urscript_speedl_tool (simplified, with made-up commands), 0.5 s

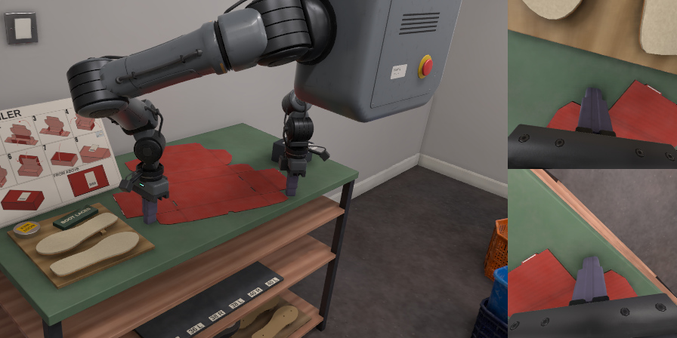R 178 695 1346, 0 100 0, 16 0 -99, 0. L -214 696 1127, 0 100 0, -76 0 65, 0. Base. Camera 707, 4 42 91, 100 -9 0

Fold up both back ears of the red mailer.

right: speedl(in_tool([-0.010, -0.007, -0.004, 0.00, -0.01, -0.06]), a=5)
right: rq_move(255)
left: speedl(in_tool([-0.022, -0.021, -0.006, 0.02, 0.00, -0.05]), a=5)
left: rq_move(255)
set_base([0.000, 0.000, 0.000])
